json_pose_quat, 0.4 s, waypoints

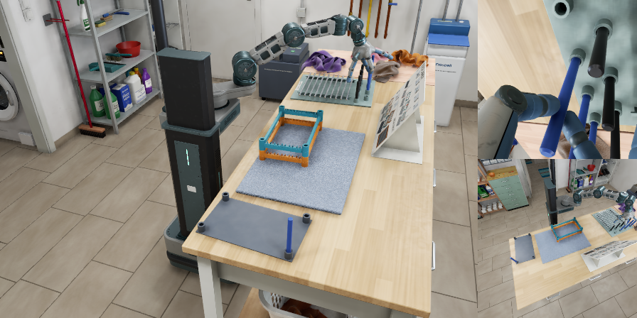R 496 -660 1015, 24 -35 -91, 83 55 1, 6, tips 0 -10 155, 114 0 146, 0 16 157, -115 0 145. Base. Camera -1575 -896 1812, 76 36 -55, 40 -91 -4
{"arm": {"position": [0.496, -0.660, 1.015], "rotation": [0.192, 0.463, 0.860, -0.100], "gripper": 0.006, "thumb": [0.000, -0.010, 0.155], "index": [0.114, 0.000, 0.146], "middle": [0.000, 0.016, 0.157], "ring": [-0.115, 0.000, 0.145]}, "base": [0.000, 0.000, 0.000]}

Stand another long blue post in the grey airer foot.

{"arm": {"position": [0.462, -0.660, 1.053], "rotation": [0.188, 0.504, 0.837, -0.104], "gripper": 0.000, "thumb": [0.000, 0.020, 0.131], "index": [0.103, 0.000, 0.153], "middle": [0.000, -0.032, 0.112], "ring": [-0.104, 0.000, 0.152]}}
